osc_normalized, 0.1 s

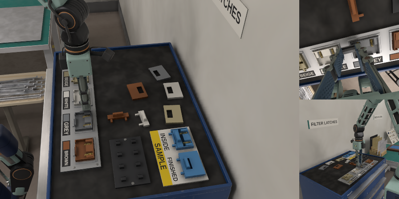R 413 -96 60, 0 0 -100, 2 -100 0, 31. Camera 454 -837 716, 15 73 -67, 98 -18 2

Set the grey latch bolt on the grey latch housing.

[-0.043, -0.069, -0.007, 0.000, 0.000, 0.000, 0.59]
